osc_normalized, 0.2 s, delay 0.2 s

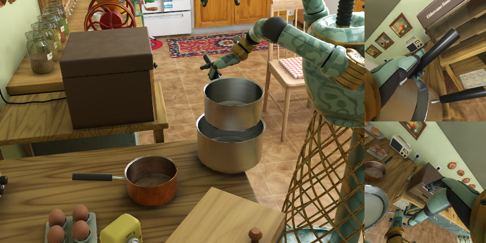R 414 -39 486, 0 0 -100, 100 0 0, 81, tips 13 -10 103, 18 89 104, 3 90 105. L 429 -82 206, 25 -8 -97, -81 -56 -16, 0, tips 52 -84 64, 18 -37 66, 4 -39 65. Camera 432 1147 770, 8 -86 -51, -100 -7 -4

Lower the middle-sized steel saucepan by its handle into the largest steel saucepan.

[0.000, 0.000, 0.000, 0.000, 0.000, 0.000, -1.00, 0.000, 0.000, 0.000, 0.000, 0.000, 0.000, 0.000, 0.000, 0.000, 0.003, 0.015, -0.003, 0.000, 0.000, 0.000, 1.00, 0.000, 0.000, 0.000, 0.000, 0.000, 0.000, 0.000, 0.000, 0.000]
